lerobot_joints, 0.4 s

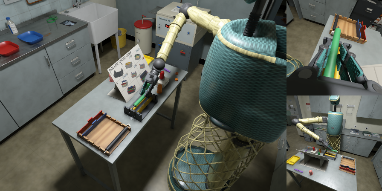R joints 91 44 54 127 32 10 39, 543 38 156, 13 80 -59, 99 -16 0, 24. Torso joints 847. Base. Camera 134 951 1105, 30 -65 -70, -91 -42 0
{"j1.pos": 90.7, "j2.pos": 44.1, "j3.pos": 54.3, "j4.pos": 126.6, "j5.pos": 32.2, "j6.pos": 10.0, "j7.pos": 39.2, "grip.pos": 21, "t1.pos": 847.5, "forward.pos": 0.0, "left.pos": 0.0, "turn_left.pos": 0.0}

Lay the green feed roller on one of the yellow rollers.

{"j1.pos": 85.8, "j2.pos": 45.4, "j3.pos": 54.8, "j4.pos": 124.7, "j5.pos": 29.1, "j6.pos": 9.0, "j7.pos": 37.7, "grip.pos": 0, "t1.pos": 847.6, "forward.pos": 0.0, "left.pos": 0.0, "turn_left.pos": 0.0}
